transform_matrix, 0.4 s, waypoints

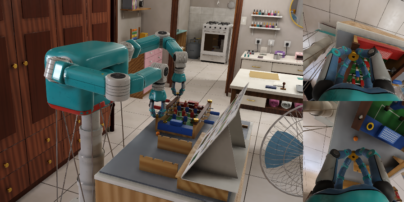R 397 -9 125, 0 0 -100, 96 -29 0, 19, tips 0 -16 123, 15 0 123, 0 17 123, -17 0 124. L 349 378 116, -1 1 -100, 44 90 1, 18, tips 0 15 122, 16 0 122, 0 -16 123, -16 0 122. Base. Camera 963 -1267 675, -41 85 -33, 90 44 4
right matrix: 0.288 0.958 0.002 0.397 0.958 -0.288 0.002 -0.009 0.003 0.001 -1.000 0.125; gripper: 0.019; thumb: 0.000 -0.016 0.123; index: 0.015 0.000 0.123; middle: 0.000 0.017 0.123; ring: -0.017 0.000 0.124
left matrix: -0.900 0.436 -0.006 0.349 0.436 0.900 0.012 0.378 0.010 0.008 -1.000 0.116; gripper: 0.018; thumb: 0.000 0.015 0.122; index: 0.016 0.000 0.122; middle: 0.000 -0.016 0.123; ring: -0.016 0.000 0.122
base: 0.000 0.000 0.000

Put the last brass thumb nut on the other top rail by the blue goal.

right matrix: -0.162 0.987 -0.002 0.386 0.987 0.162 0.009 0.027 0.010 0.000 -1.000 0.135; gripper: 0.004; thumb: -0.001 -0.004 0.117; index: 0.004 0.000 0.116; middle: -0.002 -0.002 0.115; ring: 0.002 0.000 0.114
left matrix: -0.901 0.434 -0.008 0.349 0.434 0.901 -0.002 0.378 0.006 -0.006 -1.000 0.116; gripper: 0.004; thumb: 0.000 0.001 0.114; index: -0.006 -0.002 0.110; middle: 0.001 0.006 0.110; ring: 0.005 -0.002 0.110
base: -0.001 0.000 -0.001
